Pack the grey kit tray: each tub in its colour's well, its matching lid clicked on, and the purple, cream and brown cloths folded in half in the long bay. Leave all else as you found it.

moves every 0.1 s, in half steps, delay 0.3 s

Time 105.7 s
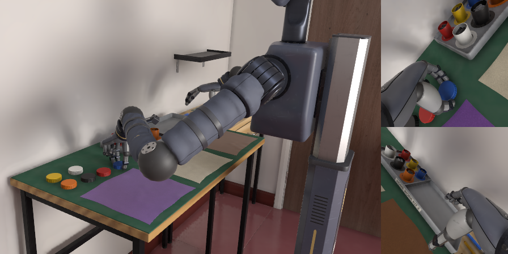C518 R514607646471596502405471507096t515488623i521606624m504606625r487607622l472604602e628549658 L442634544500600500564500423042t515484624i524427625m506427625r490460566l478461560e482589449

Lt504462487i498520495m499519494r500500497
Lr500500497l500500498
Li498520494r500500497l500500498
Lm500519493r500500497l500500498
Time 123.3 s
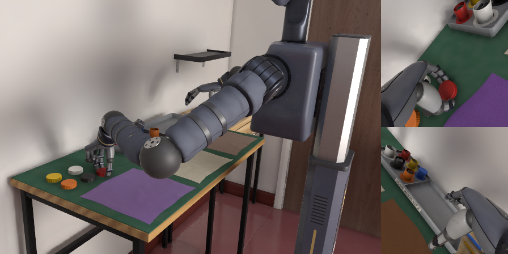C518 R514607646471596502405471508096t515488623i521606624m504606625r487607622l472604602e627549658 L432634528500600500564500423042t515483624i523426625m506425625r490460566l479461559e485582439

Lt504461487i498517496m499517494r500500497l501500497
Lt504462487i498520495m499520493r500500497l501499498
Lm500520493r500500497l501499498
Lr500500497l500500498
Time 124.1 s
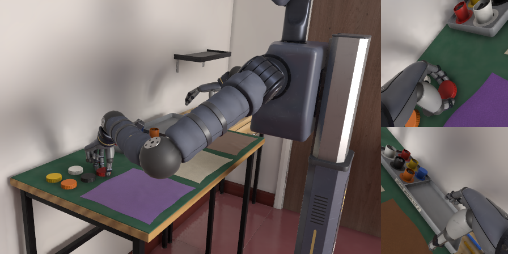C518 R514607646471596502405471508096t515488623i521606624m504606625r487607622l472604602e627549658 L432634528500600500564500423037t515480624i524428625m506427625r491460560l479460554e485582439

L500470500
L502464504t505461486r500499498l500499499
L501460513
L499462529500498500500
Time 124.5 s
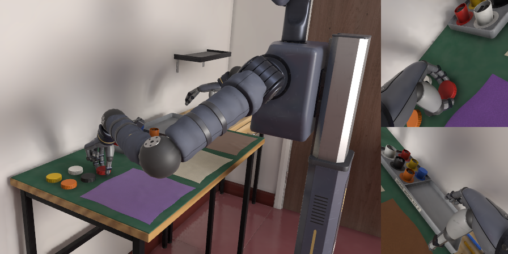C518 R514607646471596502405471507096t515488623i521606624m504606625r487607622l472604602e627549658 L432631528500600500564500423037t514480624i524428625m506427625r490459558l479459552e484581439

L499470550r500498499e476506541
L500478563500496500500e472510553
L499484565500494500500
L499486565
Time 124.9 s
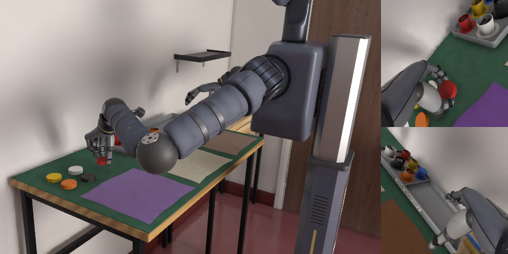C518 R514607646471596502405471507096t515488623i521606624m504606625r487607622l472604602e627549658 L432622533500600500565500424037t515480624i524428625m506427625r490458556l478458551e480581444

L500484567500496500500
L497484566500494500500
L499484565
L500486567501496502500
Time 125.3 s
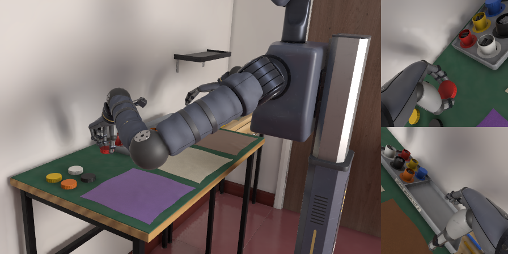C518 R514607646471596502405471508096t515488623i521606624m504606625r487607622l472604602e627549658 L432619545500600500567500426037t515480624i524428625m506427625r490457556l478458551e477583453

L500488567501494502500
L500492567500494500500
L500496567500496500500
L500498567500496500500
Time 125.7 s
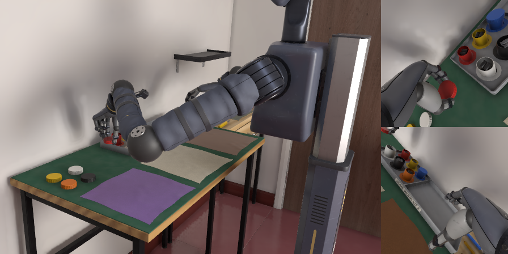C518 R513607646471596502405471508096t515488623i521606624m504606625r487607622l472604602e627549658 L431616560500600500570500428037t515480624i524428625m506427625r490457556l478458551e473585468

L497498566501496502500
L498500564501496502500
L500500556501496502500
L501504545500496500500
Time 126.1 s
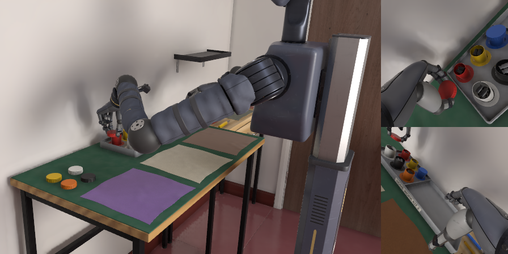C518 R514607646471596502405471508096t515488623i521606624m504606625r487607622l472604602e627549658 L431615575501600500572499431037t515480624i524428625m506427625r490457556l478458551e471585483

L501512532
L499518518
L498518505
L500514500
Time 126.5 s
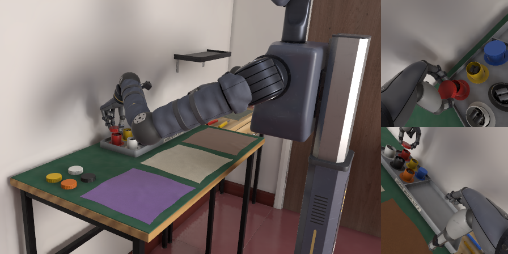C518 R514607646471596502405471508096t515488623i521606624m504606625r487607622l472604602e627549658 L431615587500600500574500433037t515480624i524428625m506427625r490457556l478458551e472584495

hold
hold
hold
L500500500
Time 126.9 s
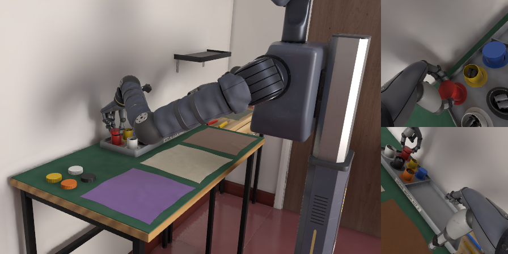C518 R513607646471596502405471507096t515488623i521606624m504606625r487607622l472604602e627549658 L431619590500600500575500433037t515480624i524428625m506427625r490457556l478458551e473585498

hold
L500502500501498502500t505461486m500518494
L503504501
L503508501498500501500
L500510500
L499510498
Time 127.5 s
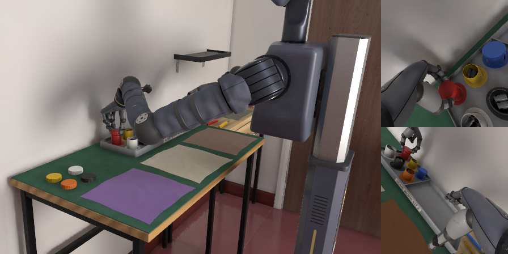C518 R514607646471596502405471508096t515488623i521606624m504606625r487607622l472604602e627549658 L431619590500600500575500434037t515480624i524428625m506427625r490457556l478458551e473586498

L500510500
L500508500
L500508500
L500506500
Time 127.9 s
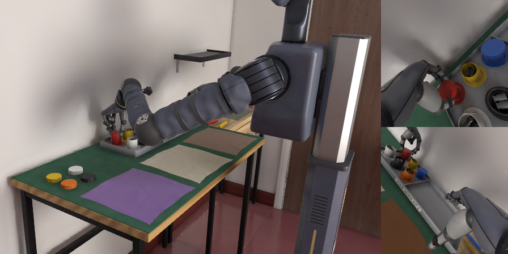C518 R514607646471596502405471508096t515488623i521606624m504606625r487607622l472604602e627549658 L431622590499600499575500434037t515480624i524428625m507427625r490457556l478458551e474586498

L500508500
L499512498
L499514498
L499516498
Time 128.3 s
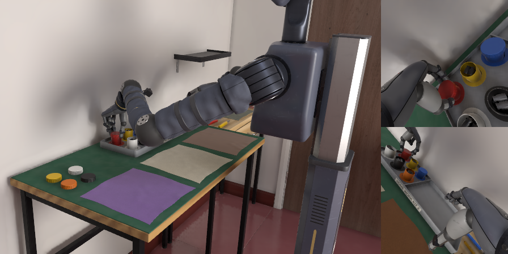C518 R514607646471596502405471508096t515488623i521606624m504606625r487607622l472604602e627549658 L431622590499600499575500434037t515480624i524428625m507427625r490457556l478458551e474587498

L499520498
L499522498
L499522498
L501522497
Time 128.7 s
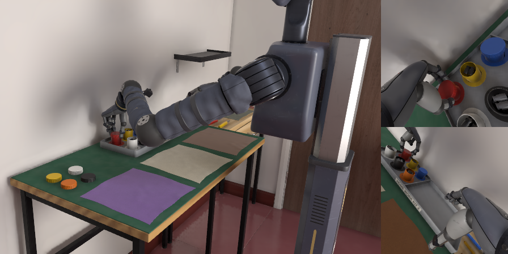C518 R514607646471596502405471507096t515488623i521606624m504606625r487607622l472604602e627549658 L431623590499600500575501434037t515480624i524428625m507427625r490457556l478458551e474587498

L502522499
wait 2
L500520500
L500516500e498498496
L500510500
L500504500499500498500
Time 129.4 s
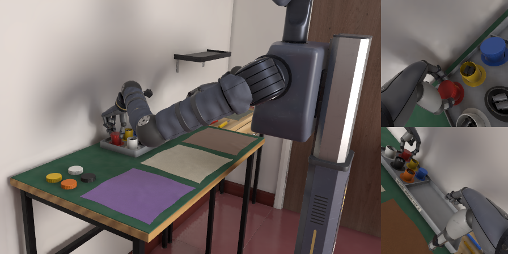C518 R514607646471596502405471507096t515488623i521606624m504606625r487607622l472604602e627549658 L431623590499600500575501434037t515480624i524428625m507427625r490457556l478458551e474587498

L502498499
L501492497
L499488498
L500484500
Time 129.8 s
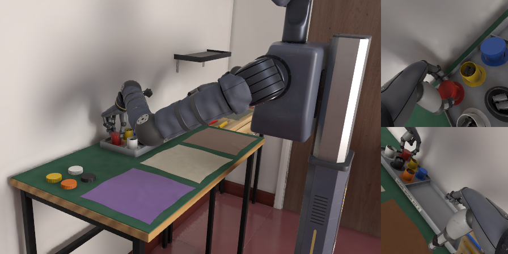C518 R514607646471596502405471507096t515488623i521606624m504606625r487607622l472604602e627550658 L431623590499600500575501434037t515480624i524428625m507427625r490457556l478458551e473586498

L500486500
L500490500t505461485i497520494
hold
hold
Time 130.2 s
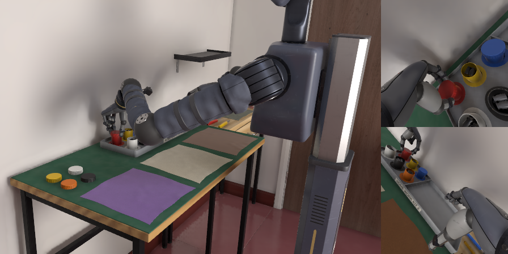C518 R514607646471596502405471508096t515488623i521606624m504606625r487607622l472604602e628550658 L431620590499600500575500434037t515480624i524428625m507427625r490457556l478458551e473585498

hold
hold
L499502498
L499504498499500503500
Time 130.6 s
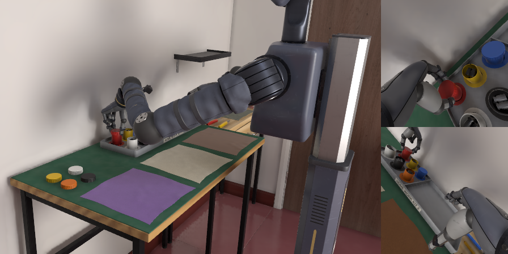C518 R514607646471596502405471508096t515488623i521606624m504606625r487607622l472604602e628550658 L431619590499600500575500434037t517480624i523428625m507427625r490457556l478458551e473585498

L499506498
L499506498499500503500
L500508500
L500510500
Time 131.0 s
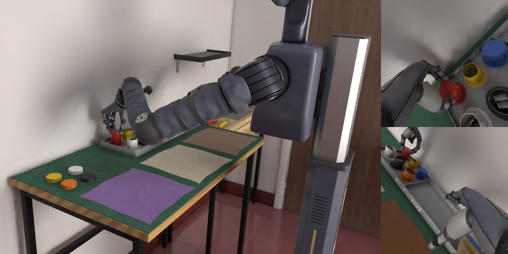C518 R514607646471596502405471508096t515488623i521606624m504606625r487607622l472604602e627550658 L431620590498600499575501434037t517480624i523428625m507427625r490457556l478458551e473585498

L500510500
L500508500
hold
L500502500
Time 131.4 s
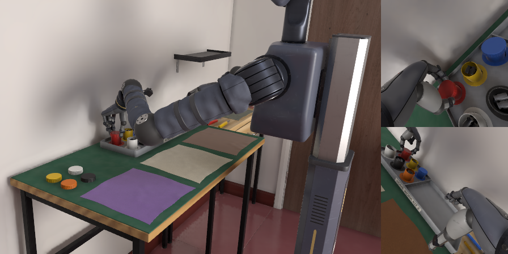C518 R514607646471596502405471508096t515488623i521606624m504606625r487607622l472604602e627550658 L431622590498600499575501434037t517480624i523428625m507427625r490457556l478458551e473586497

Lt503462486
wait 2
Lt501479495i499510498m500509498
Lt501500500i500501500m500501500
Lt500501500i500499500m500499500
Lt500502500i500498500m500497500
Lt500502500i500496500m500496500
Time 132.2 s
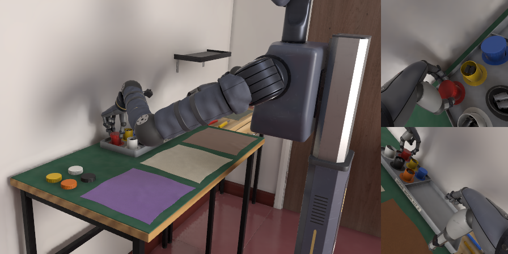C518 R514607646471596502405471507096t515488623i521606624m504606625r487607622l472604602e627550658 L431623590498600499575501434038t517480624i523427625m507427625r490457556l478458551e473586497

Lt500508500i500492500m500492500r500501502l500501501
Lt499509500i500491500m500493500r500504503l500502504
Lt499505500i500495500r500501505l500501503
Lt499501500r500501503l501501505
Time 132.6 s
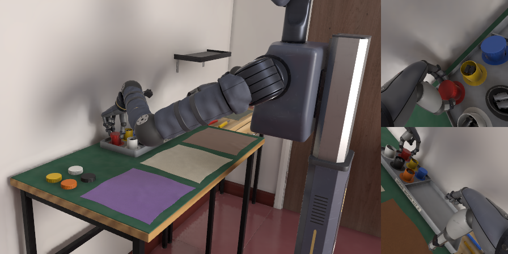C518 R514607646471596502405471508096t515488623i521606624m504606625r487607622l472604602e627550658 L431623590498600499575501434044t517483624i524425625m507424625r490457556l478458551e473586497

Lr500499505
Ll501501504
Lr500500503l500500502
Lr500500502l500500502
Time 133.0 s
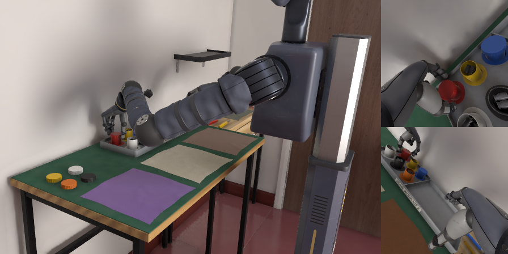C518 R514607646471596502405471508096t515488623i521606624m504606625r487607622l472604602e627550658 L431623590498600499575501434059t516490624i524417625m507417625r490459560l478460555e473586497

Ll500500501
Lr500501501
L500496500r500501501
L502490499
L502480499
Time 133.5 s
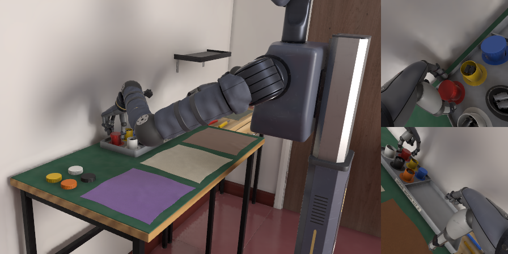C518 R514607646471596502405471508096t515488623i521606624m504606625r487607622l472604602e627550658 L431623590498600499575501434058t515490624i524417625m507417625r490459565l479461560e473586497

L499472498
L495470489
L489476474
L484484457501500497500
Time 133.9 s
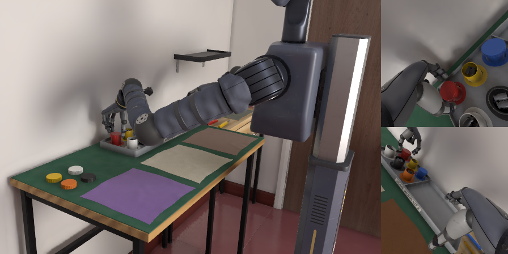C518 R514607646471596502405471508096t515488623i521606624m504606625r487607622l472604602e627550658 L431620590497600499575501434058t515490624i524417625m507417625r490460566l479461560e473586497

L479494444
L476500438501500497500
L476502438501500497500
L476504437e498496444
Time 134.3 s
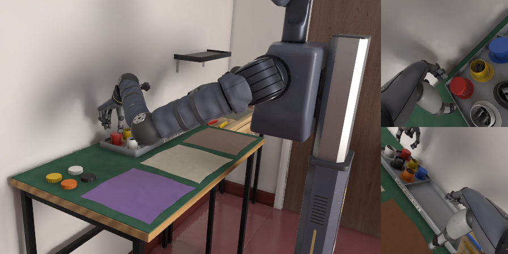C518 R514607646471596502405471508096t515488623i521606624m504606625r487607622l472604602e627550658 L428615583498600499575501434058t515490624i524417625m507417625r490460566l479461560e471584493

L478506438e498494444
L476508438
L476512438
L476512438
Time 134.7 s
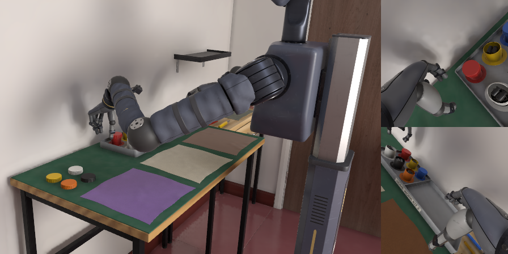C518 R514607646471596502405471508096t515488623i521606624m504606625r487607622l472604602e627549658 L423616569499600500575500434058t515490624i524417625m507417625r490460566l479461560e471584481

L478510438
L478510438
L476512438
L476512438
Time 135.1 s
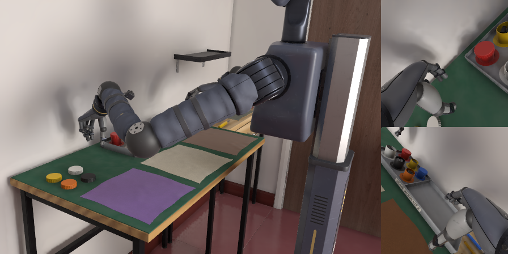C518 R513607646471596502405471507096t515488623i521606624m504606625r487607622l472604602e627550658 L418618556499600500575500434058t515490624i524417625m507417625r490460566l479461560e472584470

L476512438
L476512438
L478514438
L483520449
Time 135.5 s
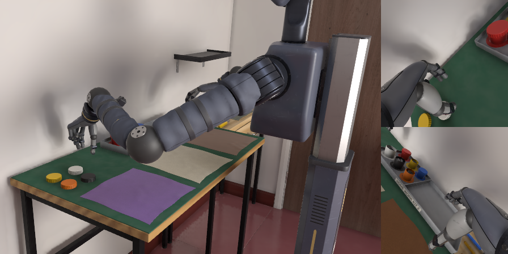C518 R513607646471596502405471507096t515488623i521606624m504606625r487607622l472604602e627549658 L413621542499600500575500434058t515490624i524417625m507417625r490460566l479461560e474583460

L489534468
L494540485
L498538496
L500530500
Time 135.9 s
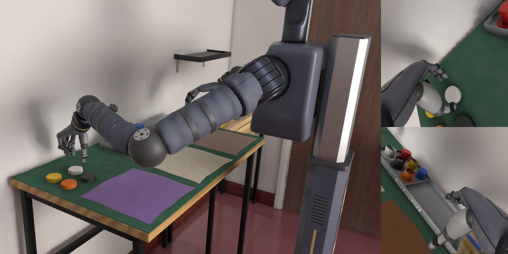C518 R514607646471596502405471507096t515488623i521606624m504606625r487607622l472604602e627549658 L409625530499600500575500434058t515490624i524417625m507417625r490460566l479461560e476582452

L500522500
L500514500
hold
hold
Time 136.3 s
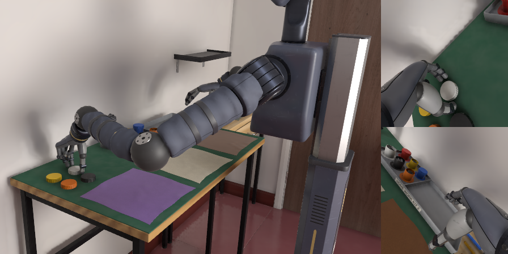C518 R514607646471596502405471508096t515488623i521606624m504606625r487607622l472604602e627549658 L408632529500600500575500434058t515490624i524417625m507417625r490460566l479461560e478584452

hold
Lt500495500i500505500m500505500
hold
Lt500495500i500505500m500505500
Lt499496500i500505500m500505500
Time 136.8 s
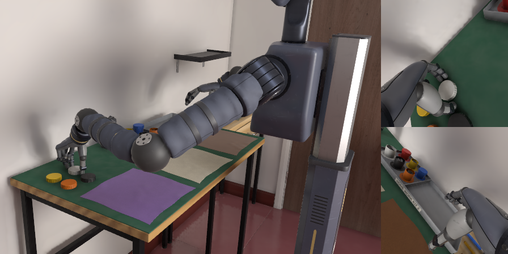C518 R514607646471596502405471508096t515488623i521606624m504606625r487607622l472604602e627549658 L408634529500600500575500434058t515490624i524417625m507417625r490460566l479461560e478585452

Lt499496500i500505500m500505500
Lt500496500i500505500m500505500
Lt500496500i500505500m500505500
Lt500499500i500501500m500501500
